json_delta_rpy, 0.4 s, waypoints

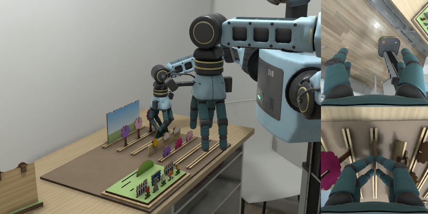R 368 -508 59, 0 0 -100, -79 62 0, 0, tips 18 -6 130, 19 8 131, -19 8 131, -19 -6 130. L 363 304 335, 0 0 -100, 0 -100 0, 112, tips 19 66 131, 19 -66 131, -19 -66 131, -19 66 131. Base. Camera 569 1188 676, -11 -95 -30, -99 12 -1

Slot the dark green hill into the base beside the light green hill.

{"right": {"position": {"x": 2.7, "y": 7.4, "z": 32.1}, "rotation": {"roll": 0.0, "pitch": 0.0, "yaw": -0.1}, "thumb": {"thumb_x": 0.0, "thumb_y": 25.1, "thumb_z": -16.4}, "index": {"index_x": 0.0, "index_y": -36.5, "index_z": -28.7}, "middle": {"middle_x": 0.0, "middle_y": -37.5, "middle_z": -29.7}, "ring": {"ring_x": 0.0, "ring_y": 35.9, "ring_z": -29.2}}, "left": {"position": {"x": 0.0, "y": -0.3, "z": 0.1}, "rotation": {"roll": 0.0, "pitch": -0.1, "yaw": 0.0}}, "base": {"forward": 0.0, "left": 0.1, "turn_left": 0.0}}
